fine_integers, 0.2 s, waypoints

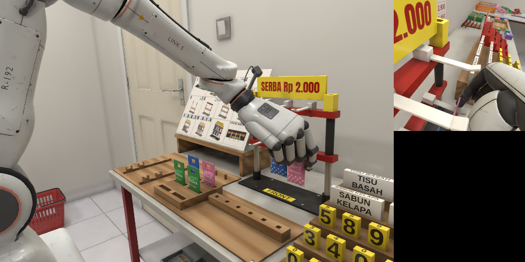R 682 -109 127, 44 2 -90, 0 -100 -3, 29, tips 22 32 176, 22 100 178, 9 64 89, -14 61 80, -31 59 72. Base. Camera 89 -515 376, 57 79 -22, 80 -60 -7
68161,-10862,12676,-30341,51,-7105,2884,2168,3188,17614,2162,10004,17796,872,6400,8936,-1400,6084,7960,-3105,5923,7226,0,0,0

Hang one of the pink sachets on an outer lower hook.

68164,-10868,12675,-30341,52,-7105,3038,2163,3159,17613,2162,10204,17796,875,6408,8937,-1418,6120,7927,-3027,5858,7222,1,1,-1
